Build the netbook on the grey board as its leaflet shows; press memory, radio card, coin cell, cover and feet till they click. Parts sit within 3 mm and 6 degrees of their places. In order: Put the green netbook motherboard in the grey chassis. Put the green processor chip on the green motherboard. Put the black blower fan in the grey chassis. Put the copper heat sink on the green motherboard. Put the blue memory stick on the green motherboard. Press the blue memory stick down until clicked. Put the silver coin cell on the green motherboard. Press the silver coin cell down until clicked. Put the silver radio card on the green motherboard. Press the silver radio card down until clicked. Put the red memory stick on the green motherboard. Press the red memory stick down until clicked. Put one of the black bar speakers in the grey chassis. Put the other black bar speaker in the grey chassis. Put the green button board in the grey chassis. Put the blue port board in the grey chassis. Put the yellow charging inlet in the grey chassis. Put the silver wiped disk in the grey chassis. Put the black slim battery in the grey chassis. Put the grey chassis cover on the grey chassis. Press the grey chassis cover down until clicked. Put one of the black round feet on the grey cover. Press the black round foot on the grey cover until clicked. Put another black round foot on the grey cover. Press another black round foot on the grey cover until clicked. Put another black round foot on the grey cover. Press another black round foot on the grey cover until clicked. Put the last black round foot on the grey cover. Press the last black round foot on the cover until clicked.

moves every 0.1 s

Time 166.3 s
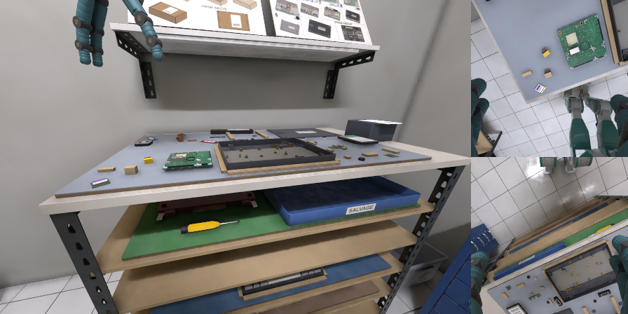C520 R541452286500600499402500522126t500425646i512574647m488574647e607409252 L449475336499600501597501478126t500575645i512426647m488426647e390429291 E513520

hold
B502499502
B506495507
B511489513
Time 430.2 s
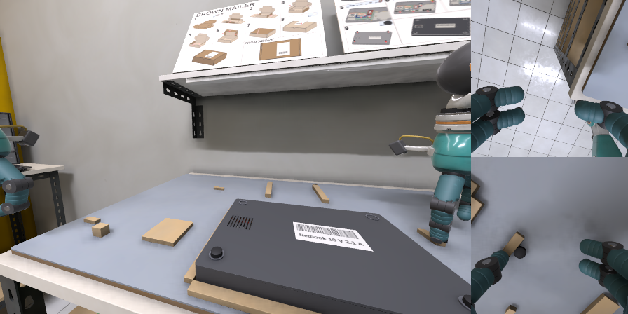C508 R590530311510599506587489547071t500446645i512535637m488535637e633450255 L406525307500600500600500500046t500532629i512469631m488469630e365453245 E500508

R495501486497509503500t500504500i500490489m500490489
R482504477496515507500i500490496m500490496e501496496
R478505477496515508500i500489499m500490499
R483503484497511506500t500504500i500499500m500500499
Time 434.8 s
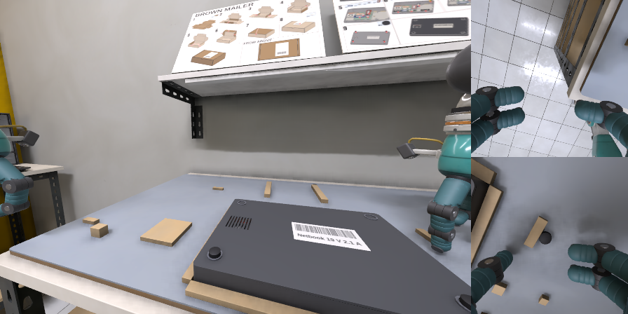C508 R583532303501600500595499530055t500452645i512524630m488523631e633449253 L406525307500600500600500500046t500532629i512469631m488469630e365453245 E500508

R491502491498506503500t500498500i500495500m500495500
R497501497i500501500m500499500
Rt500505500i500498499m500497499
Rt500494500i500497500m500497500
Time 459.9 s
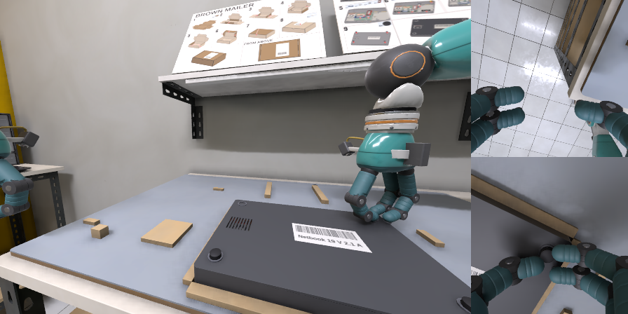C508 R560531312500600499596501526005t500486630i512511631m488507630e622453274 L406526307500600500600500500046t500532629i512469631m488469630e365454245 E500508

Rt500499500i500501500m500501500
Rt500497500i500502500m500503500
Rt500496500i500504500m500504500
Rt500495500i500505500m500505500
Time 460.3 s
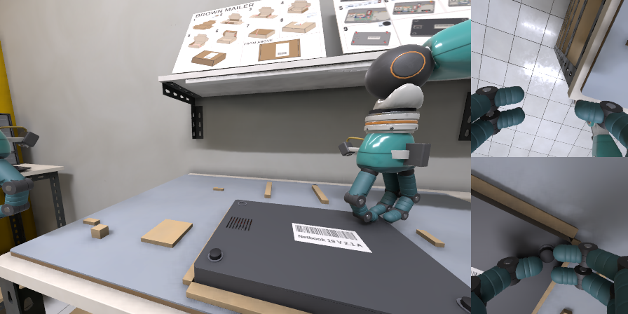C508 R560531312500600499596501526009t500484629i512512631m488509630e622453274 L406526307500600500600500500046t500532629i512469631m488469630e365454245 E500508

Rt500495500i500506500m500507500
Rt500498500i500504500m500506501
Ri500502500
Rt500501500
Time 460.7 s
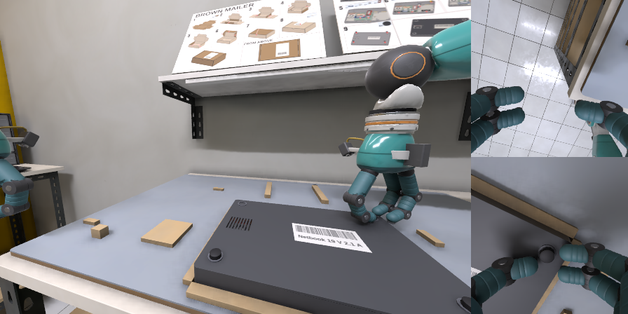C508 R560531312500600499596501526019t500481629i512518631m488516630e622453274 L406526307500600500600500500046t500532629i512469631m488469630e365454245 E500508

R500499501t500501500i500499500
R501493501m500501500
R503486502501500498500
R508486506502500495500
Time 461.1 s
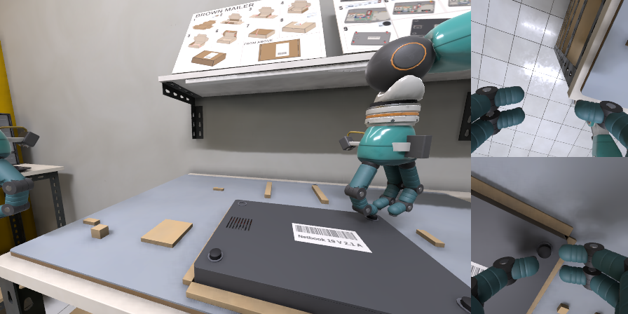C508 R561528313502600500596498526018t500481629i512517631m488517630e622452273 L406526307500600500600500500046t500532629i512469631m488469630e365454245 E500508

R511490509502500493500
R508495506501500495500
hold
R501500500500500499500
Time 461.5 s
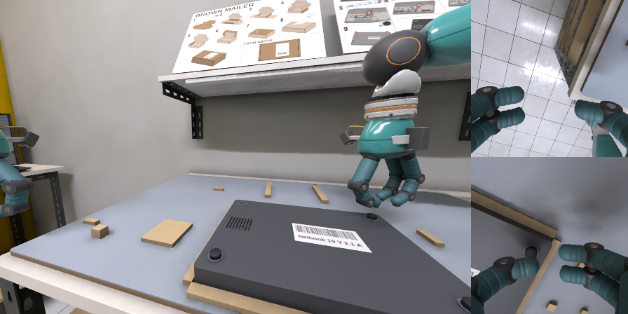C508 R564526315508600501596492526018t500481629i512517631m488517630e622451274 L406526307500600500600500500046t500532629i512469631m488469630e365454245 E500508

hold
R500501501
R500507501
R500513500
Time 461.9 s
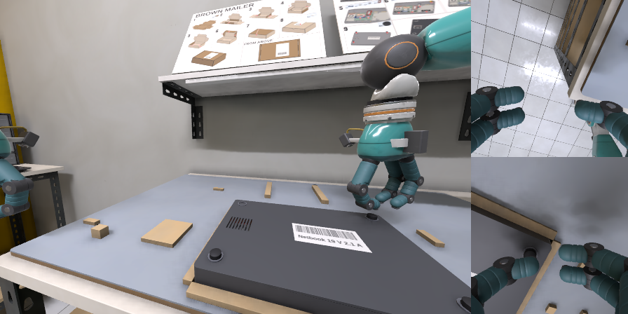C508 R564528315508600501596492526018t500481629i512517631m488517630e621451274 L406526307500600500600500500046t500532629i512469631m488469630e365454245 E500508

R500515500
R500514501
R501514500
R502516500t500498503
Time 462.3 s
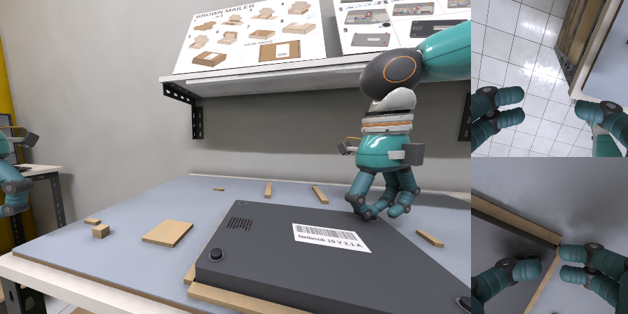C508 R564531315507600502596493527015t500485624i512517631m488517630e621454275 L406526307500600501600500500046t500532629i512469631m488469630e365454245 E500508

R503515500t500497505
R504512500t500495508
R505503501t500494510
R505494501t500493511
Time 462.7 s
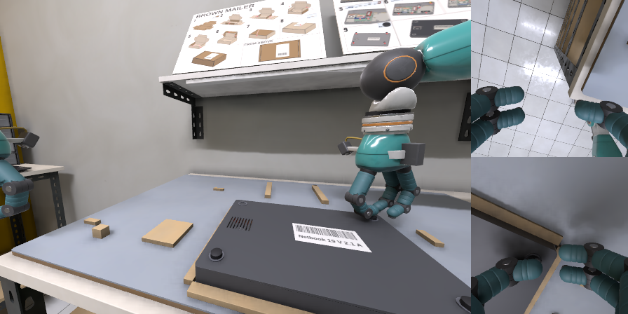C508 R564531315507600502596493527016t500484627i512517631m488517630e621454275 L406526307500600500600500500046t500532629i512469631m488469630e365454245 E500508

R503488500t500493510e500491499
R501484500t500494507
R500487500t500498501
Rt500503496
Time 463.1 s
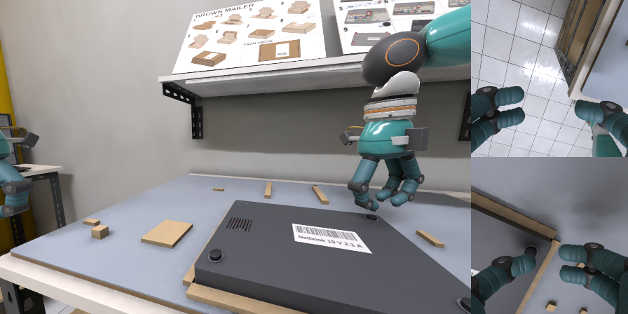C508 R564526315508600501596492527021t500478634i512517631m488517630e621451274 L406526307500600500600500500046t500532629i512469631m488469630e365454245 E500508

Rt500504495
hold
R500500501500499500500t500499498i500502500m500502500
R500501508499494500500
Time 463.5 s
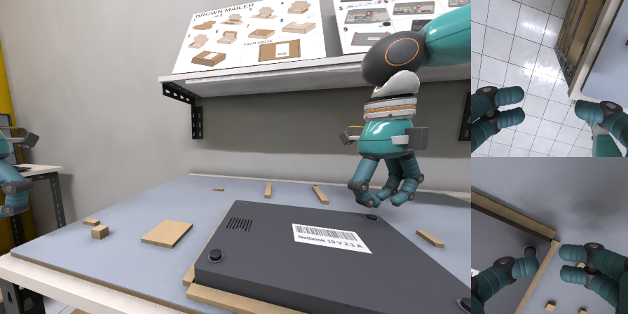C508 R565526316508600501596492528020t500481630i512517631m488518630e621451274 L406526307500600500600500500046t500532629i512469631m488469630e365454245 E500508

R501502517499487500500i500502500
R502504533498475501500
R503505548497464502500
R503507556497458502500
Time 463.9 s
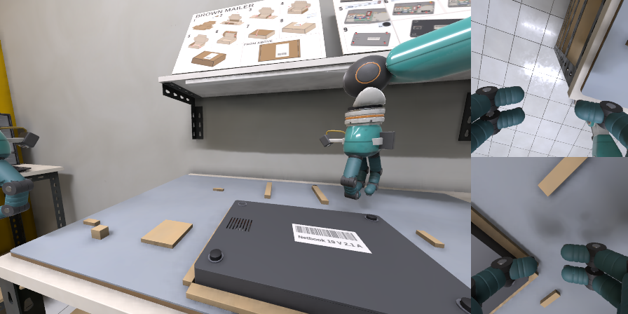C508 R565528332505600500577496564022t500480629i512519631m488519631e617454279 L406526307500600500600500500046t500532629i512469631m488469630e365454245 E500508

R503507558497455502500e474510526
R503507557498456502500
R502506555499457502500
R503505552499459502500
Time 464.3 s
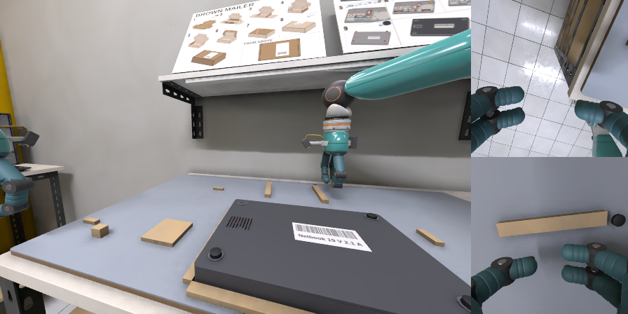C508 R567530356502600499523500597022t500480629i512519631m488519631e605459291 L406525307500600500600500500046t500532629i512469631m488469630e365453245 E500508

R502506546499464502500
R502505541500468502500
R502505534501474501500
R501503525501480501500
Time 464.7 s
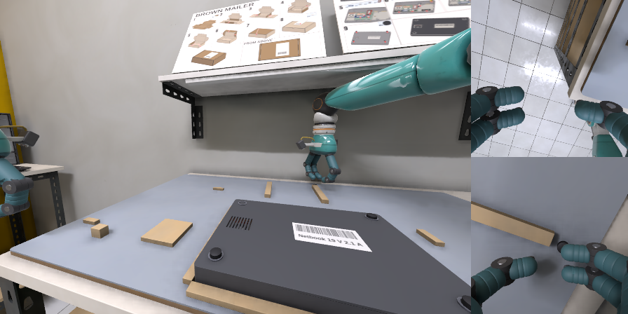C508 R567532372500600499481501598022t500480629i512519631m488519631e588465300 L406525307500600500600500500046t500532629i512469631m488469630e365453245 E500508

R501502515500488500500
R500501506500495500500
hold
R501500500
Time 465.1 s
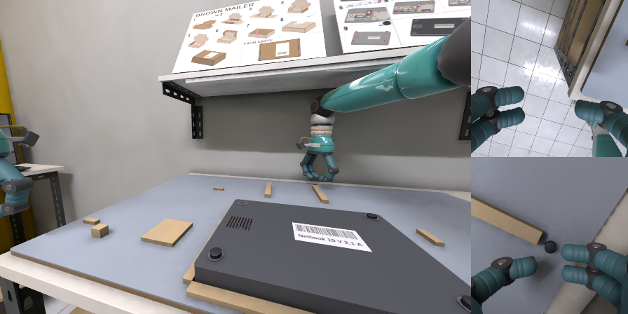C508 R567532374499600499473501596022t500480629i512519631m488519631e581467302 L406525307500600500600500500046t500532629i512469631m488469630e365453245 E500508

hold
hold
R500505501
R500512502
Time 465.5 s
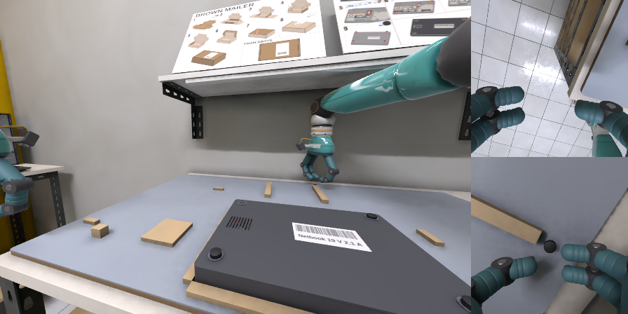C508 R568534375500600499473501596022t500480629i512519631m488519631e581467302 L406525307500600500600500500046t500532629i512469631m488469630e365453245 E500508

R500516502500499500500
R500515502
R500510501
R500505499
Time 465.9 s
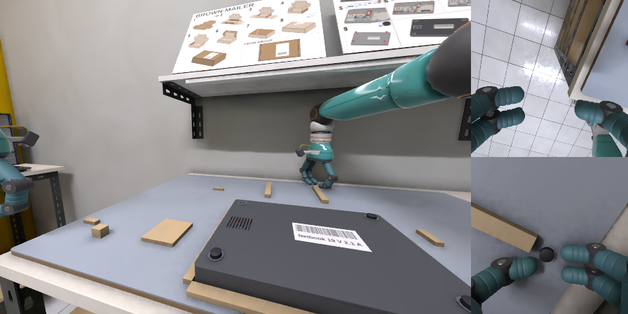C508 R568538376499600499473501596021t500480629i512518630m488518630e579470303 L406525307500600501600500500046t500532629i512469631m488469630e365453245 E500508

Rm500501501
Rt500501501i500500501
Rt500505501i500496501m500496501
hold
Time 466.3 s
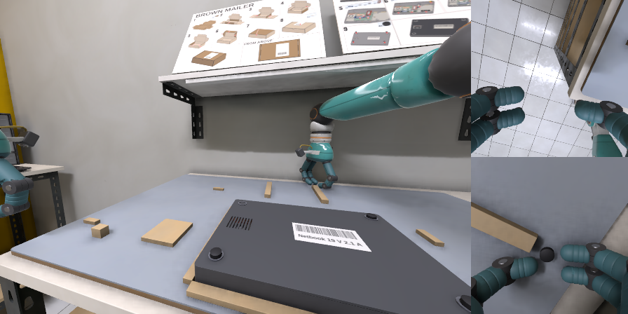C508 R568538376499600499473500596019t500482629i512517630m488518630e579470302 L406525307500600500600500500046t500532629i512469631m488469630e365454245 E500508

Ri500495500
Rt500503500i500495500m500495500
Rt500503500i500495500
Ri500495500m500496500
